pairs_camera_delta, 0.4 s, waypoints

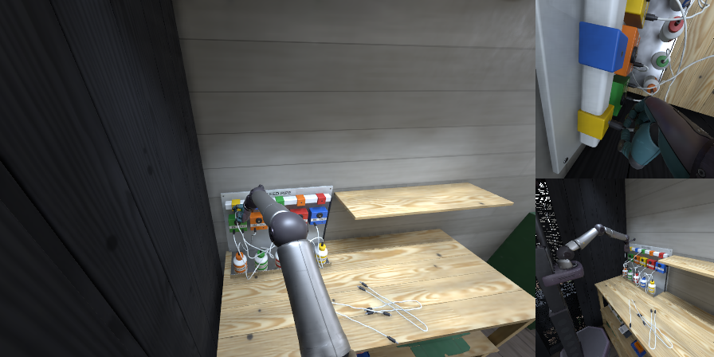R -183 181 959, -89 10 45, 33 82 47, 0, tips 17 39 105, 19 54 107, 7 45 63, -11 43 56, -22 42 51. Base. Camera 1011, 0 -88 -47

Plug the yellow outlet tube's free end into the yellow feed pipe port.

position x=+2 y=-10 z=+11 rotation rx=+0.6 ry=+0.0 rz=+0.0 thumb thumb_x=+5 thumb_y=+24 thumb_z=-18 index index_x=+6 index_y=-25 index_z=-20 middle middle_x=+0 middle_y=-1 middle_z=+1 ring ring_x=+0 ring_y=+0 ring_z=+0 little little_x=+0 little_y=+0 little_z=+0 | base forward=+0 left=+0 turn_left=+0.0
